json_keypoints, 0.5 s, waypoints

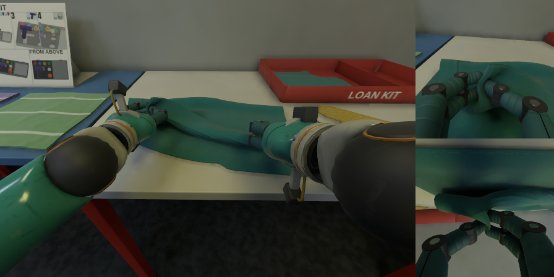R 465 -121 863, 89 -1 -46, 2 100 0, 0, tips 0 -6 142, 12 8 145, -12 7 144. L 563 140 856, 98 -3 -21, -3 -100 2, 0, tips 0 5 141, 12 -10 145, -12 -10 145. Base. Head 0 38. Camera 194 0 1056, 79 0 -62, 0 -100 0
{"right": {"points": [358.2, -119.6, 919.0, 464.4, -131.3, 863.4, 464.7, -111.3, 863.4], "thumb": [0.0, -5.8, 141.6], "index": [11.5, 8.1, 144.7], "middle": [-11.5, 7.2, 144.3]}, "left": {"points": [446.1, 144.2, 880.9, 563.1, 130.4, 856.0, 563.7, 150.4, 855.7], "thumb": [0.0, 5.4, 141.3], "index": [11.5, -10.1, 145.0], "middle": [-11.5, -9.6, 144.8]}, "base": [0.0, 0.0, 0.000], "head": [0.000, 0.663]}

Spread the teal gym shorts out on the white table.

{"right": {"points": [354.8, -119.2, 916.5, 461.0, -131.0, 861.0, 461.3, -111.0, 860.9], "thumb": [0.0, 16.3, 127.5], "index": [11.5, -13.1, 133.4], "middle": [-11.5, -12.2, 134.0]}, "left": {"points": [442.9, 144.6, 880.3, 559.7, 130.8, 854.4, 560.3, 150.7, 854.0], "thumb": [0.0, -17.4, 127.1], "index": [11.5, 12.0, 133.7], "middle": [-11.5, 12.2, 133.7]}, "base": [-0.3, 0.0, 0.000]}
